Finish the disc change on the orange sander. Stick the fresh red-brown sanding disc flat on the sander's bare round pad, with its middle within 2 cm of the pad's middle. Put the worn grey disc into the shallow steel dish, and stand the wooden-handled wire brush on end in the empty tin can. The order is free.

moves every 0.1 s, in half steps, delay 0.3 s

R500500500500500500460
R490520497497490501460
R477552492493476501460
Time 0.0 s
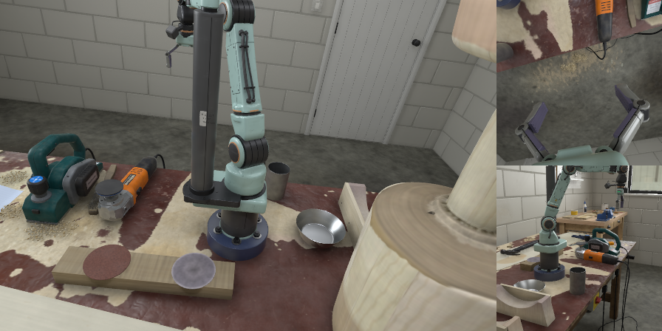C533 R457570485500600500400500503092e493521428

R466584487488462501460
R460598481486456501464
R458602476484454505500
R458602469483454507500
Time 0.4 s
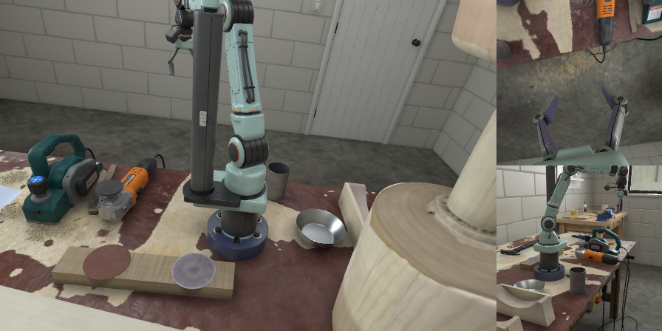C533 R455575485500600498400500495055e492522428

R461602462482454509500
R463600455481456510500
R466596448480456512500
R467594442479458514500
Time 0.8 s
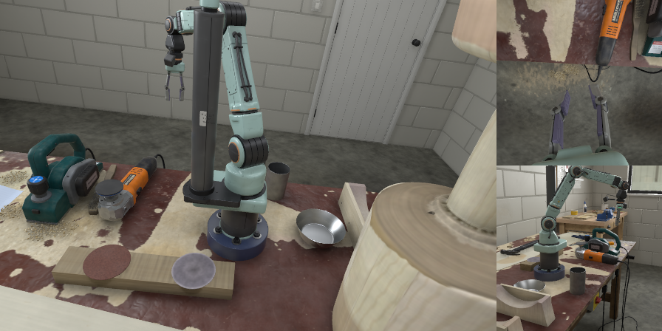C533 R449590481500599490404497472030e489525434

R469590434478460516500
R470586428475460516500
R474580421475462518500
R477574415474464520500
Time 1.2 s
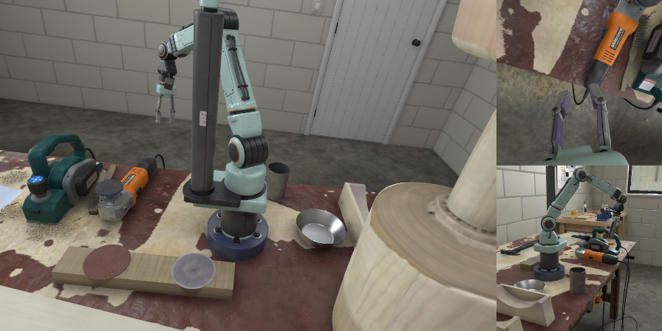C533 R442609471497597476417485447030e485529439

R480564410473466522500
R482552405473468522500
R485538399470470523500
R486526393469472524500
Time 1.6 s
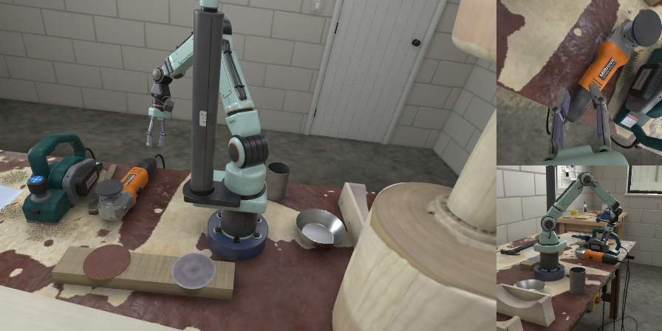C533 R438623458494592461433467433030e481534444

R489514388465474527500
R493506385464478529500
R496504383464482529500
R500504380464486529500e484524514
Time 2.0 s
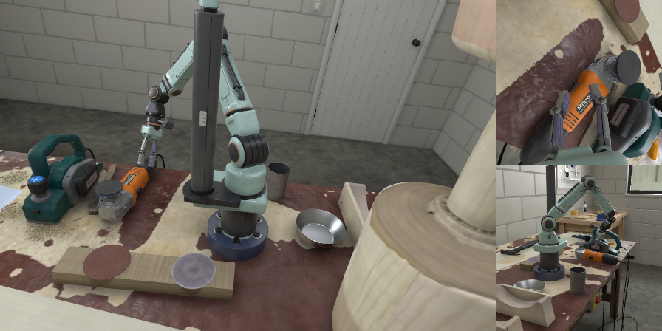C533 R435630440491582444451447430030e478538447

R502508377462488530500
R504510378460492529500
R505520378460496529500
R506532381460500529500
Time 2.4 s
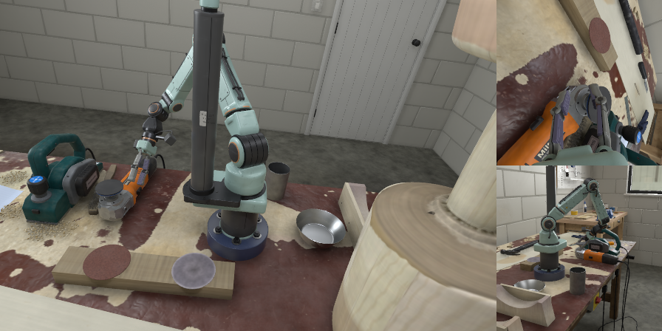C533 R434631420485567427469427439030e477541450

R506542390464504526500
R506548408469506520500
R505538439477506513500
R503522468
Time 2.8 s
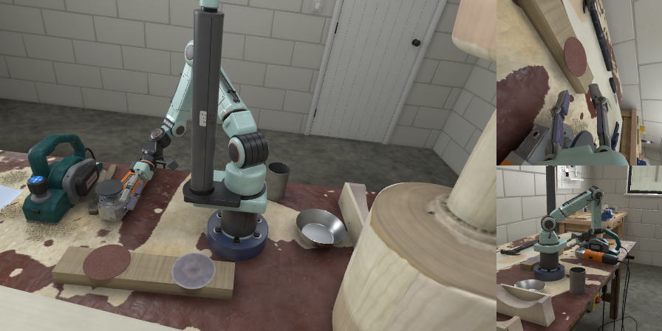C533 R435635399478544413485410458030e471551455

hold
hold
hold
R497520494
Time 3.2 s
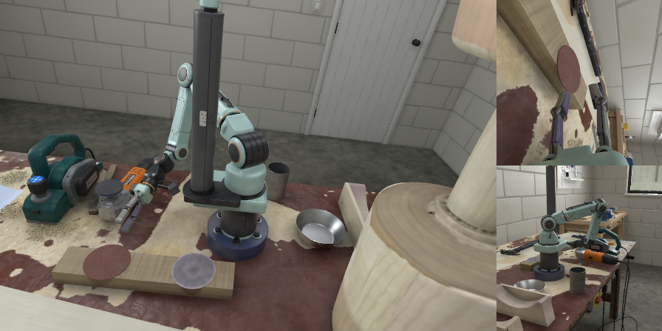C533 R436640389472531409491405470030e466568460

R493538487
R490548481
R489540478
R490526477
R491514475
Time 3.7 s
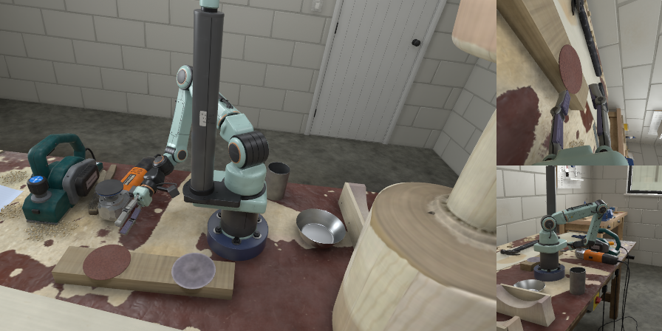C533 R436643388472531409491405470030e464571460

R492506473
R494502472
R495500479
R496500486
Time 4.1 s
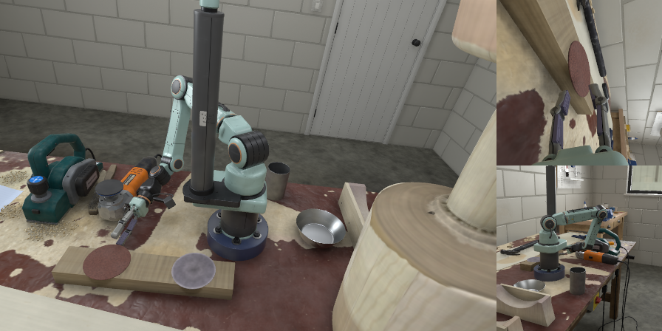C533 R434649384472531409491405470030e461577459

hold
hold
hold
R500498500500500500470
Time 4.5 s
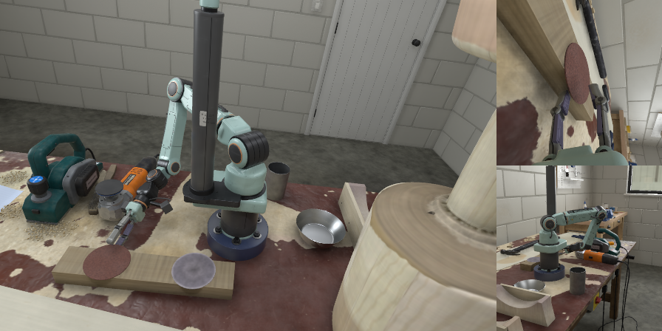C533 R433649380472531409491405470030e459578458

hold
hold
R500500500
hold
hold
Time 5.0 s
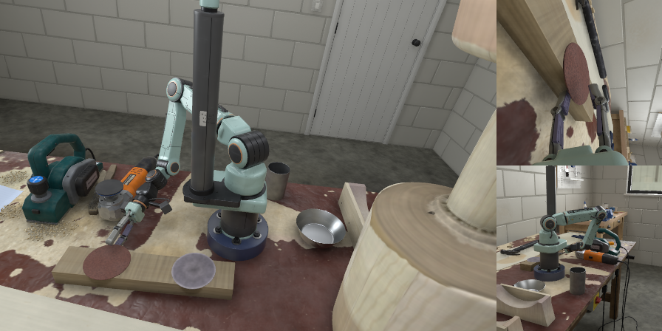C533 R433649380472531409491405470029e458578457

R500500500
R500496500
R500494500
R500492500
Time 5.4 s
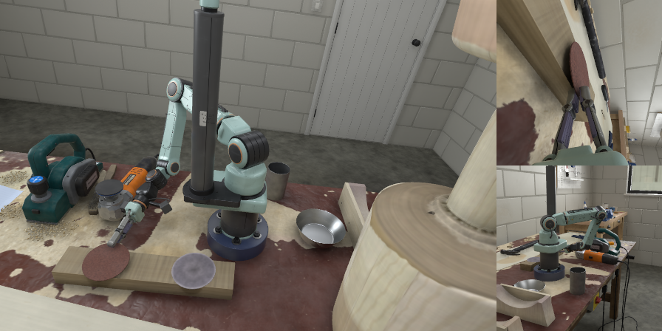C533 R433648380472530409491405471003e458578458

R502490501
R501490503
R501490503
R501490503
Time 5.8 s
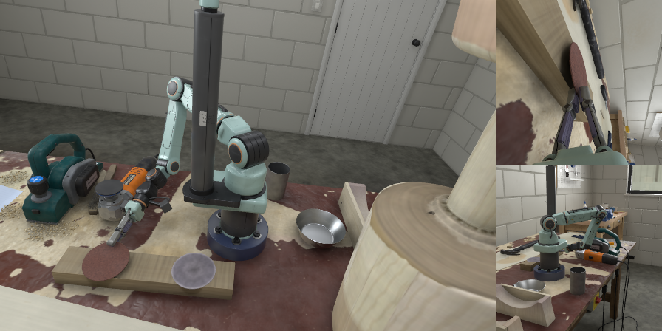C533 R433647380472530409491405471002e459577458

R499490502
R499490502
R500490500
hold
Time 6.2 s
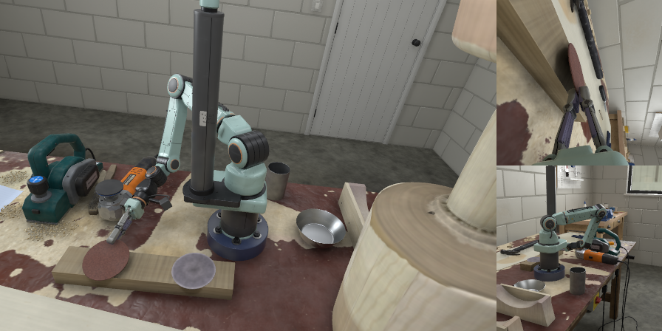C533 R433645380472530409491405471001e459575458

hold
hold
hold
R495474509499500502500
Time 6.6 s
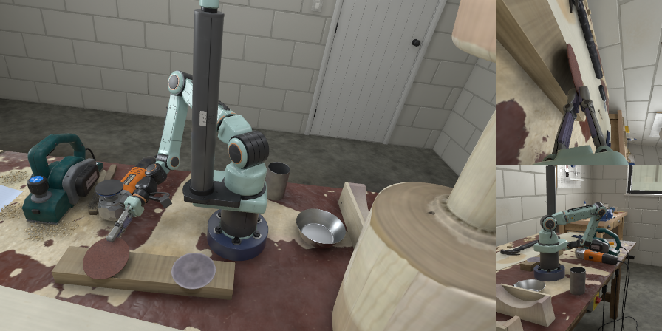C533 R433644380472531409491405470001e460573457

R490448519497500501500
R481420540495500502500
R473412560492500503500
R464426585489500503500
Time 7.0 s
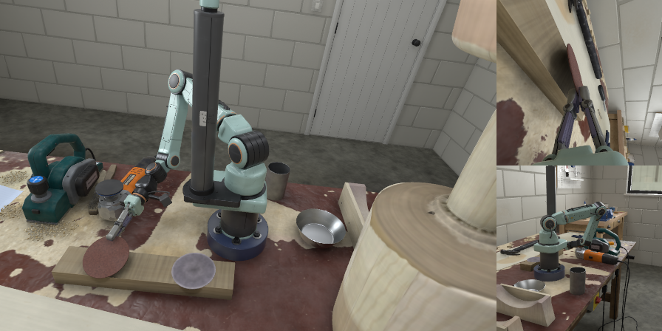C533 R432642380472531409491405470001e460572457

R458448605486500504500e545490526
R460474619484500505500
R463490625484500505500
R469498628486500506500
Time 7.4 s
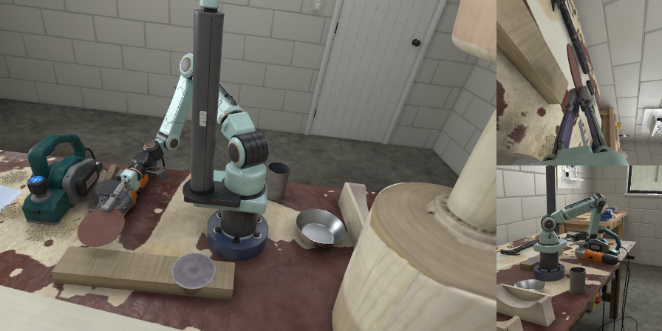C533 R428628391472526408492404475001e467561459

R473502628486502504500
R479504620486502504500
R487508606489502503500
R493506569492500503500
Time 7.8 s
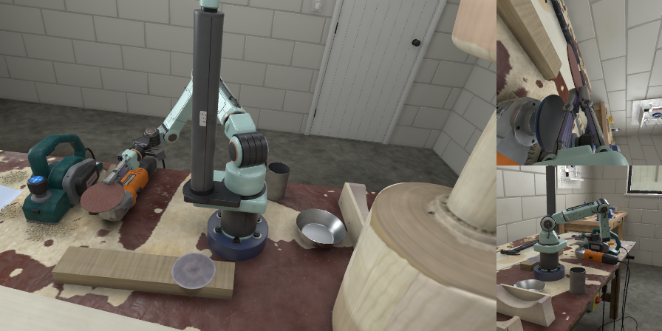C533 R422626410471518406495402483001e474567466

R497504535
hold
hold
hold
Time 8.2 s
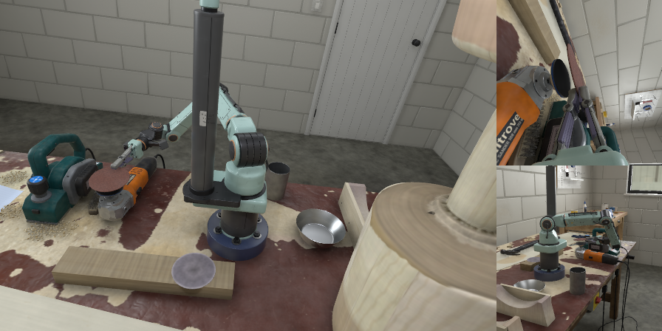C533 R419627429470511405497401490001e481581472

R498514499
R498526499
R498534499
R500528500500500500518
R500518500
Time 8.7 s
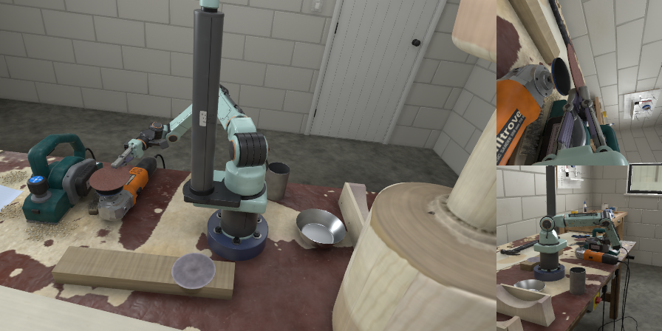C533 R419627429470510405497401490001e481583472

hold
hold
R501500503
R501500514
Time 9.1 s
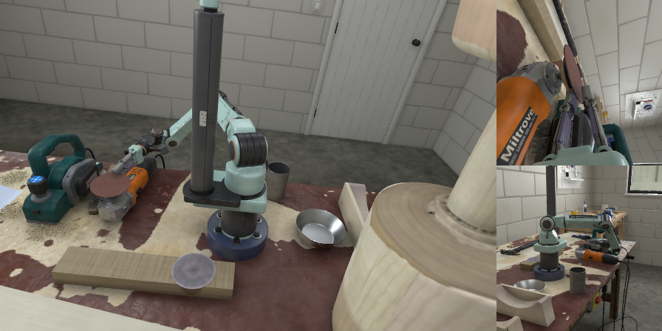C533 R419632429471510405497401490017e480587472

R504498527502500501500
R505488534508500497500
R504474527516500495476
R501466503528500490500
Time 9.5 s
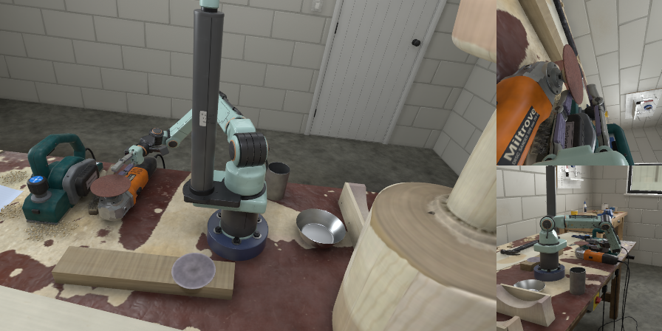C533 R419632430471510405497401490024e480588472

R499468472538500488500
R496480439543500487500
R496492418543500487500
R496500414541500487500
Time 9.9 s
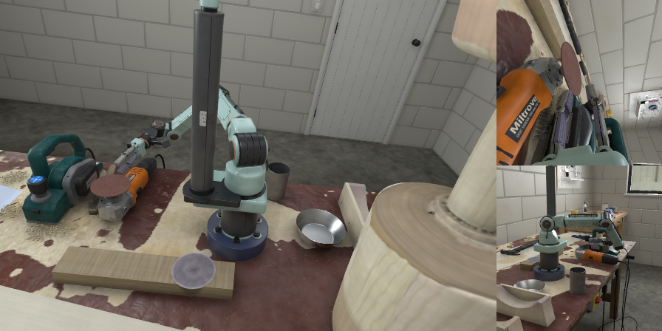C533 R419629434471518406494402482015e481582472

R497502424535500489500
R499502450524500492500
hold
hold
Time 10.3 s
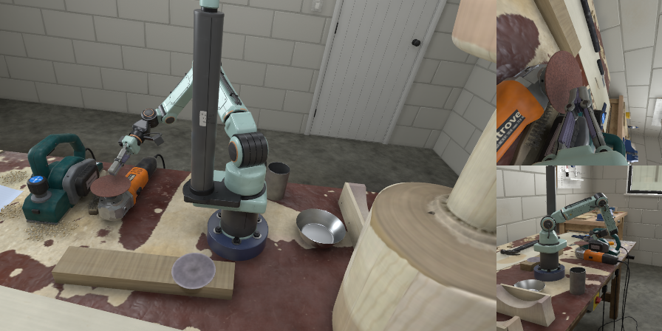C533 R419627422473543414487410459000e474558461

hold
hold
R500510500
R500522500
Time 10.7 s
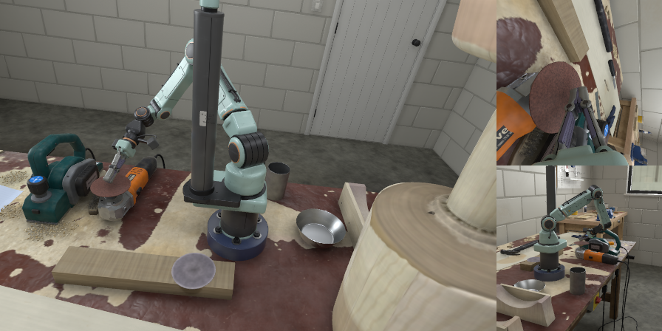C533 R419627416475553419484415449000e472550455

R500528500
R500526500
R500522500
R500524500
R500524500
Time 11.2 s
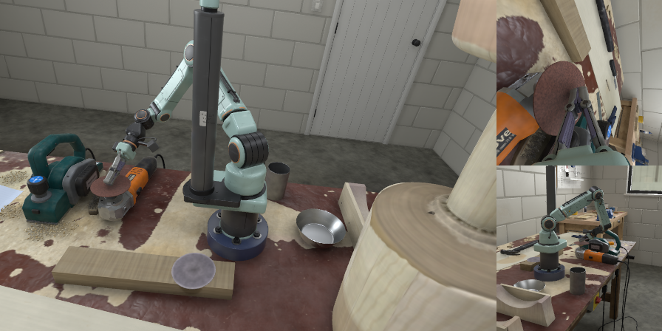C533 R419630416475553419484415450000e470552455

R500524500
hold
hold
R500500500500500500510
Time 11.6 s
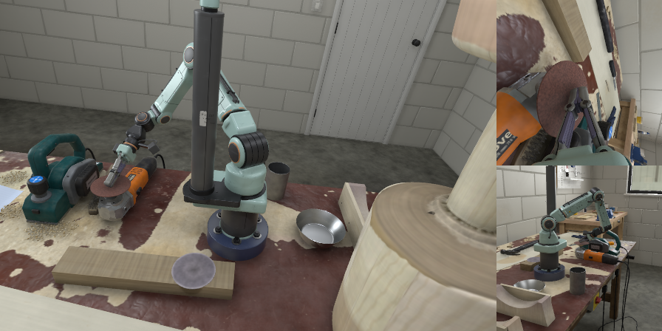C533 R419631416475552418486414450000e470553456

R500500500500500500505
hold
hold
hold
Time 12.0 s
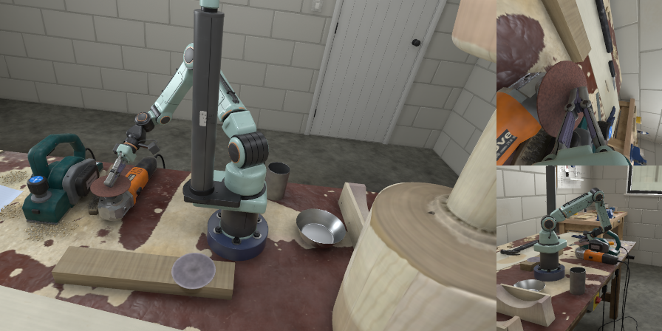C533 R419630416475551418486414451000e470554456

R498470499
R503442504503502499530
R520432535506508501500
R541448572512516499500
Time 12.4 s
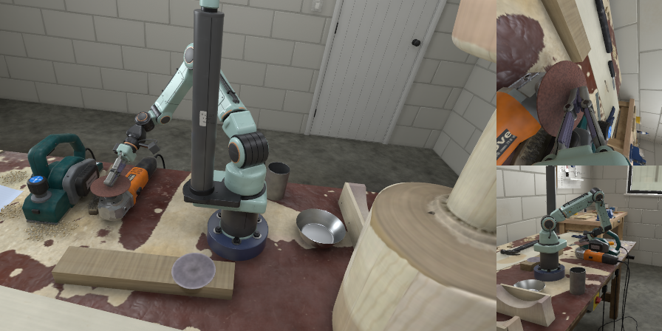C533 R419630416475551418486414451000e470553456

R559466603513524500500
R565474613516526499500
R569476613516528499500
R574476612516526499500
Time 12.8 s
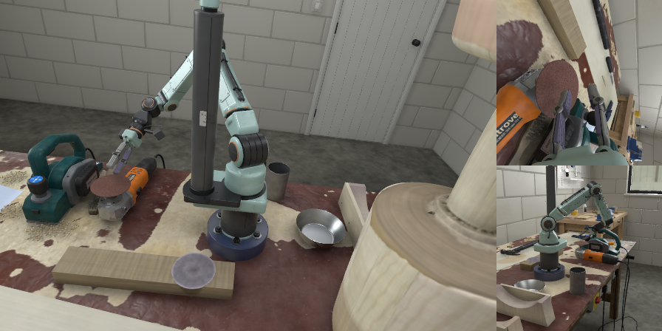C533 R423621423470555422483416448030e477546455

R585480604517526498500
R595482593516524495500
R607488579514524494500
R617490566513524493500
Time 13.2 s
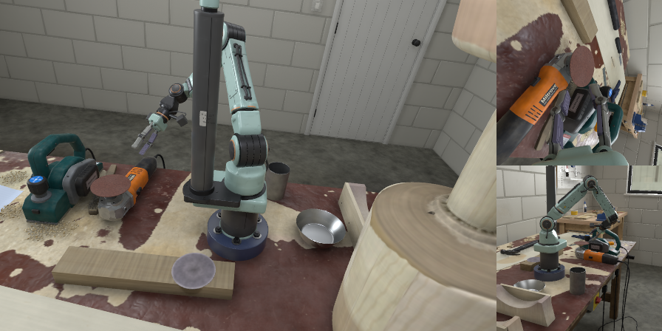C533 R434616443458562433474421444030e490538454

R623494558514522491500
R624494552514522491500
R624496552512522490500
R626496548512522490500
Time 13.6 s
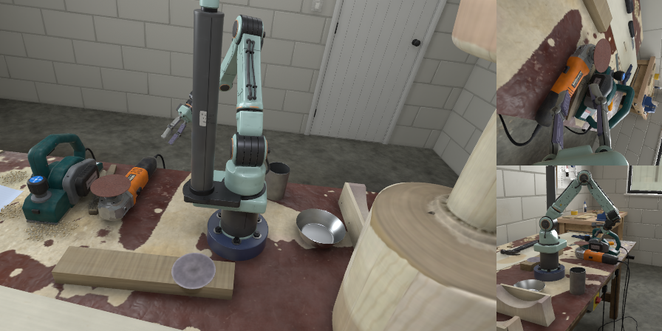C533 R450614455452568444465427442030e500533450

R629496543510520489500
R633496532510520489500
R632498511508520489500
R632498490506520489500
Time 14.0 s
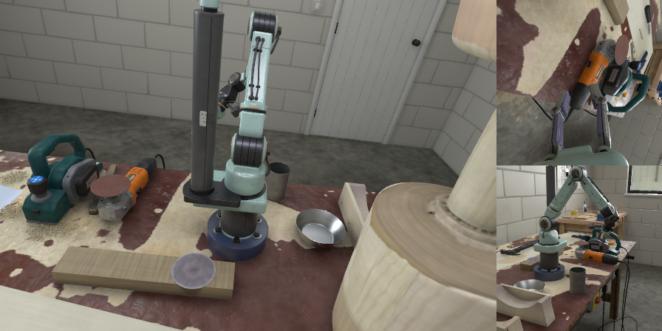C533 R474613465449575457452434442030e509529446

R629498466501518489500
R625500451499518488500
R622500440499516488500
R620500436498516490500
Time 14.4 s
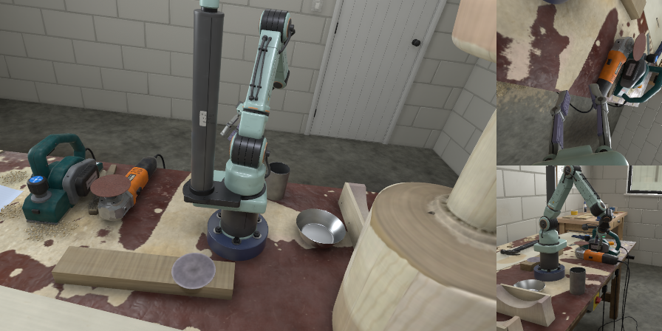C533 R497613467449579467441440446030e515526441

R620500436497516489500
R619500434497516489500
R615500427497516489500
R606500418496516491500
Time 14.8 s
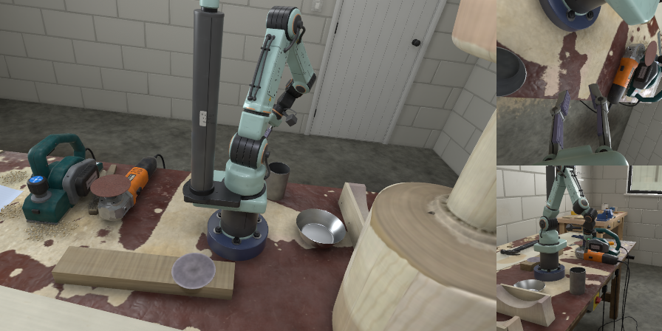C533 R516613459450582472434443452030e519524434

R590502403494516494500e513500493
R572502389490516497500
R551502378489514499500
R534500371488514501500
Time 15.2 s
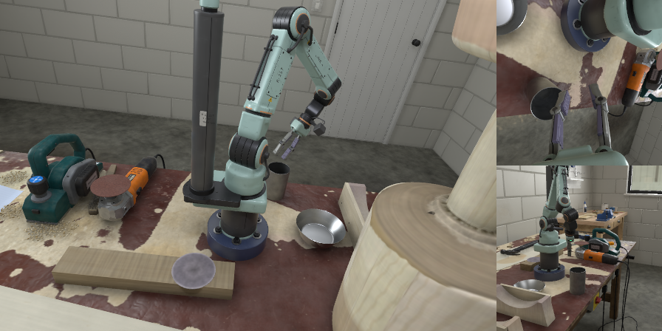C533 R537613445452584475425446461030e523523431

R524500365489512503500
R519500365488512505500
R519502365488512505500
R517502364488514505500
